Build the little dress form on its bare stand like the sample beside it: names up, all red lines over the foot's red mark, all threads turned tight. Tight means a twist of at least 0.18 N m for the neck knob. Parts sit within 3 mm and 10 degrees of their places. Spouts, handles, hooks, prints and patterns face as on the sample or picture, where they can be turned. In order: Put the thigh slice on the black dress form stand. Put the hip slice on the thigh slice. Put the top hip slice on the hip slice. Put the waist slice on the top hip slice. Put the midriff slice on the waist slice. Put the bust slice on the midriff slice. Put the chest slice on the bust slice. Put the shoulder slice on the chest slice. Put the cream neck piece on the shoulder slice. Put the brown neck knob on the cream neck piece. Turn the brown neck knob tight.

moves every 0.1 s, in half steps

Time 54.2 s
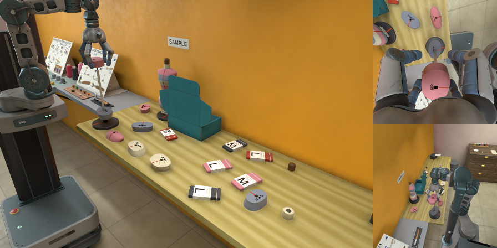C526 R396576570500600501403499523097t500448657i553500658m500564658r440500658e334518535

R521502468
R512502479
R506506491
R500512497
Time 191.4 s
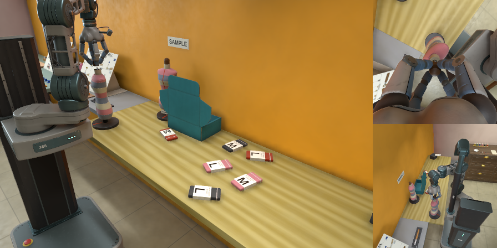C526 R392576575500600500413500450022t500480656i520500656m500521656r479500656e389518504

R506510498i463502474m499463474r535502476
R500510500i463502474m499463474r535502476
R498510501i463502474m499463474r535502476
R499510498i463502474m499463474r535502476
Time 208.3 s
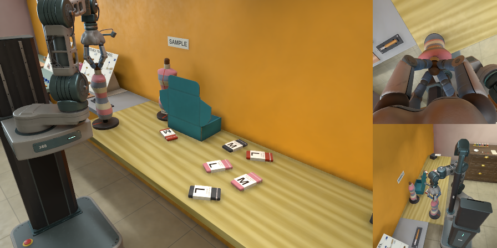C526 R392580575500600500455500411022t500478656i520500656m500520657r478500657e389518503

R500504500502536499500
R500506500500566500500
R500506500500592500500
R500504500500604500500
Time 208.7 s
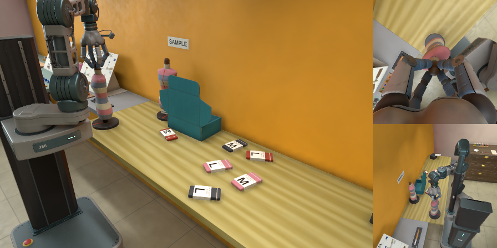C526 R392580575500600500415500447022t500478656i520500656m500520657r478500657e389518503

R501504502500606500500
R501504502500606500500
R501504502500608500500
R503504500500608500500
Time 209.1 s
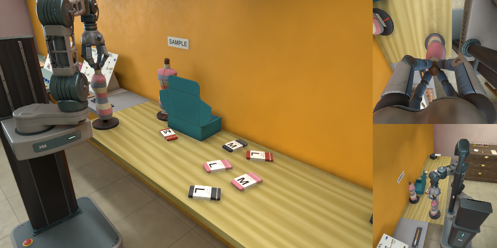C526 R392580575500600500403500523022t500479656i520500656m500520657r478500657e389518503

R503504500498606501500
R503504500498606501500
R503504500500608500500
R502504499500608500500
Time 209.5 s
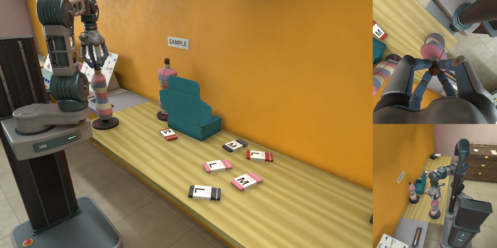C526 R392580575500600501448499585022t500479656i520500656m500520657r478500657e389518503

R503504498500606500500
R503504498498606501500
R503504498498606501500
R503504498498608501500
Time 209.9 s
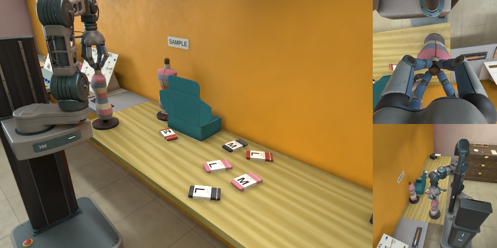C526 R392580575500600501513499599022t500479656i520500656m500520657r478500657e389518503

R503504498498608501500
R502504496498606501500
R502504496500606500500
R502504496500606500500
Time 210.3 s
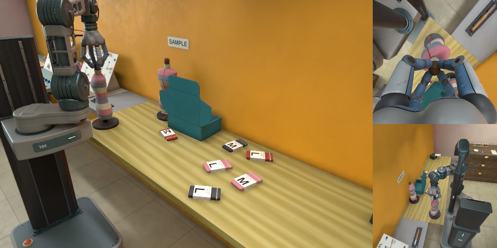C526 R392580575500600501585499552022t500479656i520500657m500520657r478500657e389518503

R500504497498606501500
R500504497498608501500
R500504497500608500500
R499504496500606500500
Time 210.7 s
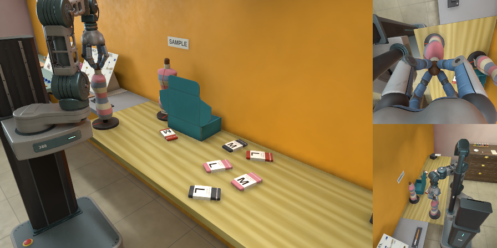C526 R392580575500600500599500485022t500478656i520500656m500520657r478500657e388518503

R499504496498606501500
R499504498498606501500
R499504498500604500500t500525486i464499475m499463473r538499474
R499504498500590500500i464499475m499462473r538499474
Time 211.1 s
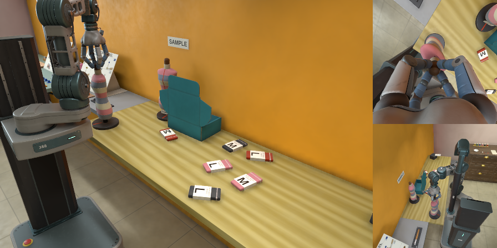C526 R392580575500600500560500420022t500478656i520500656m500520657r478500657e388518503

R499504498500572500500t500519490i472499482m499470481r530499482
R499504498500548500500t500507497i490500495m500489495r511500495
R499504498500528500500t500499500i501500500m500501500r499500500
R499504498500514500500t500497500i503500500m500503500r497500500
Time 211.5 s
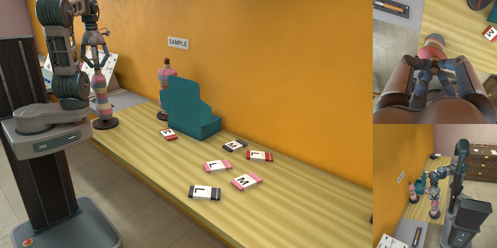C526 R392580575500600500525500403025t500477657i521500657m500521657r477500657e388518503

Rt500495500i505500500m500505500r495500500
Rt500491500i510500500m500511500r492500500
R500500500m500509500
Rt500496500i506500500
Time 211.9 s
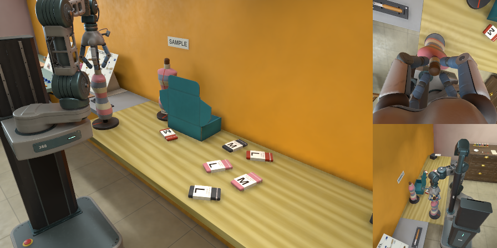C526 R392581575500600500523500403043t500468657i530500657m500531657r469500657e388518503

R500498500500496500500m500502500
R500498500500484500500
R500496500500466500500
R500496500500434500500
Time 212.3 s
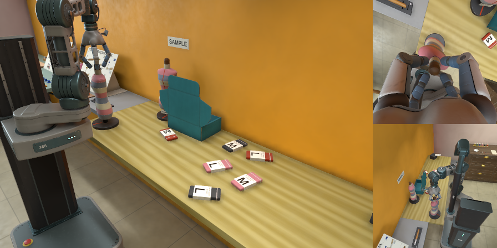C526 R392580575500600500535500406044t500468657i532500657m500532657r468500657e388518503

R499498498500408500500
R499500498500398500500
R500500500500396500500
R500500500500396500500
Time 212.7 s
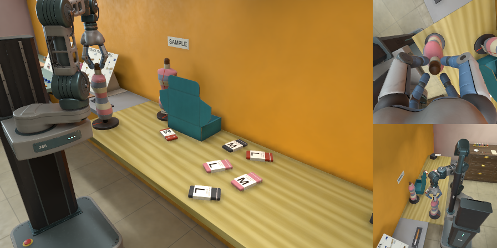C526 R392580575500600500593500462044t500468657i532500657m500532657r468500657e388518503

R500500500500396500500
R500500500500394500500
R500500500500394500500
R500500500500396500500
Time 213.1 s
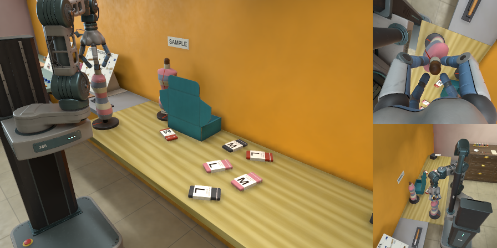C526 R392580575500600500595500530044t500468657i532500657m500532657r468500657e389518503

R500500500500396500500
R500500500500396500500
R500500500500396500500
R500500500500396500500
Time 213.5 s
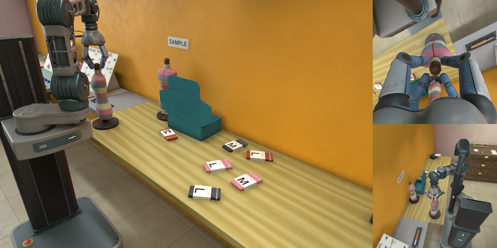C526 R392580575500600500538500593044t500468657i532500657m500532657r468500657e389518503

R498500501500394500500
R498500501500394500500
R500500500500396500500
R500500497500396500500
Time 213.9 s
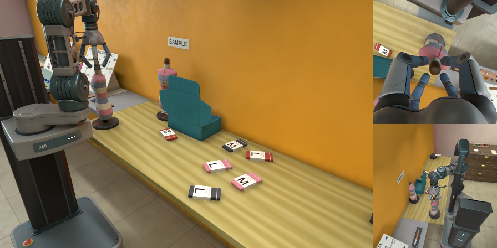C526 R392580575500600500461500592044t500468657i532500657m500532657r468500657e389518503

R499500498500396500500
R500500500500396500500
R500500500502396499500
R500498500502396499500
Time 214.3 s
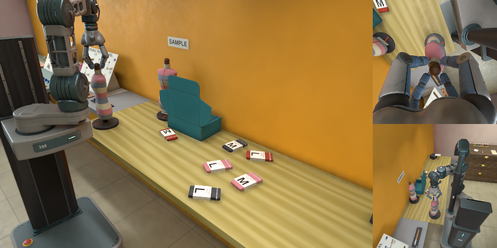C526 R392580575500600500407499537044t500468657i532500657m500532657r468500657e389518503

R500498500499396498500
R500500500499394498500
R498502501500394500500
R499500498500396500500
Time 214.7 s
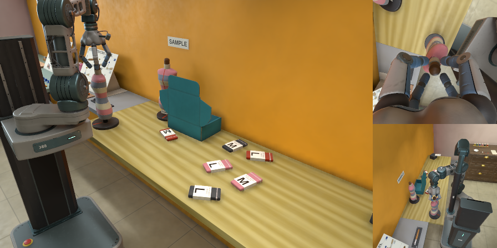C526 R392580575500600500405500469044t500468657i532500657m500532657r468500657e389518503

R500500500500398500500
R500500500500412500500
R500500500500430500500t500504500i495500500m500494500r505500500
R499498498502452499500t500510500i489500500m500488500r511500500
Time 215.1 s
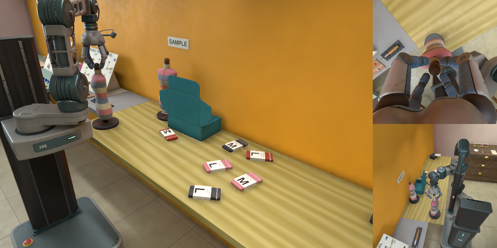C526 R392580575500600500447500415040t500470657i530500657m500529657r470500657e389518503

R499500498502472499500t500510501i489500501m500488500r511500500
R500500500500488500500t500510500i491500500m500495500r507500500
Rt500499500m500498500r499500500
Rt500505497i492500496m500490496r509500496
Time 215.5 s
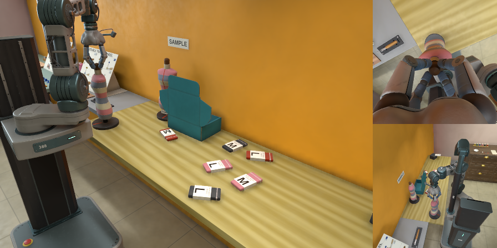C526 R392580575500600500455500411027t500477658i522500658m500523658r476500658e389518503

Rt500514492i478500487m500474486r524500487
Rt500520490i472500483m500469482r531500483
Rt500518491r529500483
R500500500500508500500t500518490i473500483m500470481r530500482
